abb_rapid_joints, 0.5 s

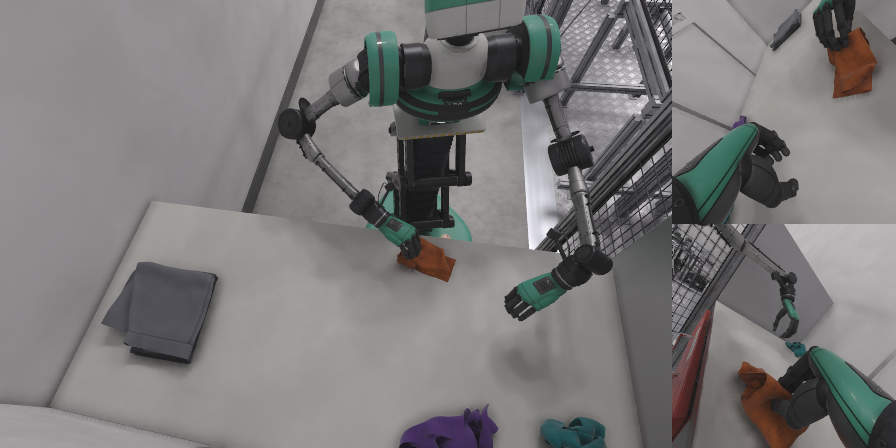R joints -1 59 -27 118 85 -14 -40, 424 -129 901, 36 41 -84, 57 61 55, 5, tips 15 28 124, 21 49 125, 3 48 126, -13 48 122, -28 49 109. L joints 56 19 -34 57 71 -74 -64, 618 114 930, 12 -3 -99, -23 97 -6, 34, tips 15 -22 124, 21 -71 125, 4 -71 125, -13 -72 122, -28 -74 109. Torso joints 321. Base. Camera 908 -317 1950, -49 -4 -87, 5 100 -8
T_ROB_R: MoveAbsJ [-1.1,59.0,-27.4,118.3,85.4,-13.7,-39.7], vmax, fine, tool0;
T_ROB_R: g_MoveTo 5.2;
T_ROB_R: Set_thumb [15.1,28.2,123.6];
T_ROB_R: Set_index [21.3,48.6,125.1];
T_ROB_R: Set_middle [2.8,48.2,126.5];
T_ROB_R: Set_ring [-12.8,47.5,122.1];
T_ROB_R: Set_little [-28.0,49.1,109.2];
T_ROB_L: MoveAbsJ [55.8,18.7,-34.3,57.4,70.7,-73.9,-64.5], vmax, fine, tool0;
T_ROB_L: g_MoveTo 34.1;
T_ROB_L: Set_thumb [15.0,-22.3,124.3];
T_ROB_L: Set_index [21.1,-71.3,125.5];
T_ROB_L: Set_middle [3.9,-71.4,125.1];
T_ROB_L: Set_ring [-12.6,-71.8,122.0];
T_ROB_L: Set_little [-28.0,-73.8,109.3];
Set_torso [321.5];
Set_base [0.0,0.0,0.0];

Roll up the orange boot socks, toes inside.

T_ROB_R: MoveAbsJ [-16.5,31.0,-5.4,110.7,119.5,-30.1,-93.6], vmax, fine, tool0;
T_ROB_R: g_MoveTo 0.0;
T_ROB_R: Set_thumb [19.8,65.8,106.8];
T_ROB_R: Set_index [17.7,26.9,113.7];
T_ROB_R: Set_middle [5.5,35.8,119.1];
T_ROB_R: Set_ring [-12.7,47.2,121.9];
T_ROB_R: Set_little [-27.8,49.6,109.2];
T_ROB_L: MoveAbsJ [55.9,18.6,-34.4,57.1,70.7,-73.8,-64.6], vmax, fine, tool0;
T_ROB_L: g_MoveTo 34.0;
T_ROB_L: Set_thumb [14.9,-22.4,124.3];
T_ROB_L: Set_index [21.4,-71.8,125.0];
T_ROB_L: Set_middle [3.9,-72.4,124.7];
T_ROB_L: Set_ring [-12.6,-71.9,122.0];
T_ROB_L: Set_little [-27.9,-73.8,109.2];
Set_base [-0.3,-0.1,0.0];
